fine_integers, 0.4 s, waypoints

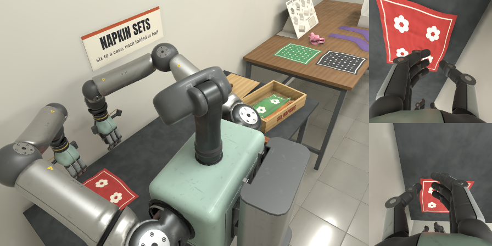R 610 -98 151, 0 0 -100, -100 1 0, 19, tips 0 -28 145, 23 9 147, 0 9 147, -23 9 146. L 615 95 151, 1 -1 -100, 100 0 1, 20, tips 0 28 145, 23 -9 147, 0 -9 146, -23 -9 147. Base. Camera -172 383 934, 46 -61 -64, -83 -54 -9
61044,-9809,15090,-22108,22317,14,1910,0,-2767,14486,2303,918,14662,0,913,14692,-2303,916,14632,61456,9454,15094,22107,22204,0,1956,0,2787,14487,2303,-924,14664,0,-940,14616,-2303,-932,14656,0,0,0

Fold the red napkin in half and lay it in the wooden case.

61304,-857,10088,-20410,23959,-41,1954,0,-2814,14463,2303,949,14675,0,929,14701,-2303,947,14644,64519,18351,10081,23774,20419,64,1948,0,2800,14481,2303,-957,14677,0,-970,14628,-2303,-963,14668,5,19,0
